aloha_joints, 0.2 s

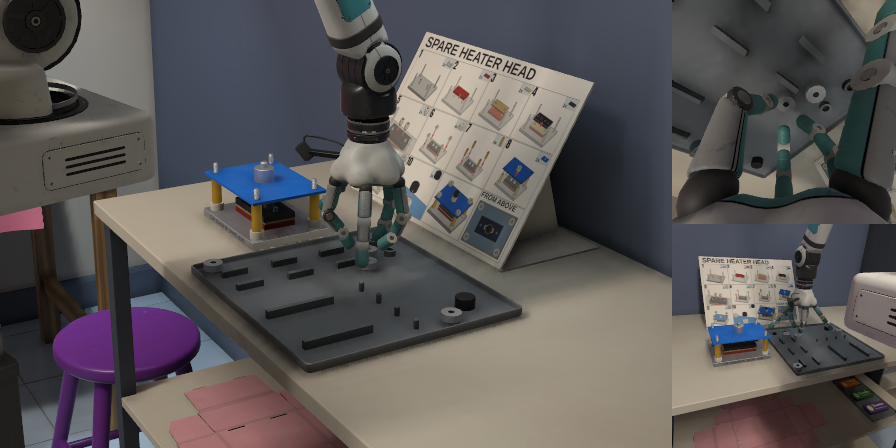R joints 5 44 109 0 26 23, 549 -46 54, 0 0 -100, 88 -48 0, 34, tips 0 -25 147, 112 -36 130, 14 20 147, -15 20 146, -112 -36 130. Torso joints 780. Base. Camera -484 -1125 645, 63 69 -36, 74 -67 1
[0.095, 0.773, 1.910, 0.003, 0.453, 0.398, 0.21, 0.000, -0.025, 0.147, 0.112, -0.036, 0.130, 0.014, 0.020, 0.147, -0.015, 0.020, 0.146, -0.112, -0.036, 0.130, 0.780, 0.000, 0.000, 0.000]

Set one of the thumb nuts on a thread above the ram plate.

[0.094, 0.773, 1.908, 0.003, 0.456, 0.397, 0.21, 0.000, -0.025, 0.147, 0.113, -0.037, 0.129, 0.014, 0.021, 0.147, -0.015, 0.020, 0.147, -0.113, -0.037, 0.130, 0.780, 0.000, 0.000, 0.000]
